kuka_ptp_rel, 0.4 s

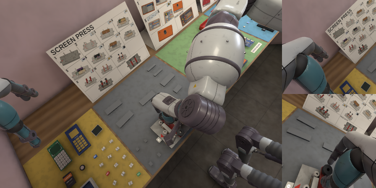R joints 134 -5 -94 112 66 -103 124, 524 275 71, -1 0 -100, 99 -17 -1, 20, tips 22 29 154, 22 86 155, 9 54 85. L joints 20 107 31 89 113 -67 -10, 704 582 326, 0 0 -100, -95 30 0, 119, tips 21 14 152, 30 -130 154, 6 -130 154. Torso joints 284. Camera 395 442 648, 41 -26 -88, -68 -72 -10

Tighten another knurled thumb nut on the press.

R: PTP_REL {A1 1.64, A2 1.78, A3 0.89, A4 1.74, A5 -0.44, A6 3.40, A7 -6.09}
R: SET_thumb({thumb_x -0.1, thumb_y 1.0, thumb_z 0.0})
R: SET_middle({middle_x -0.4, middle_y 0.5, middle_z 4.3})
L: PTP_REL {A1 0.00, A2 -0.02, A3 -0.02, A4 0.07, A5 -0.05, A6 0.03, A7 0.05}
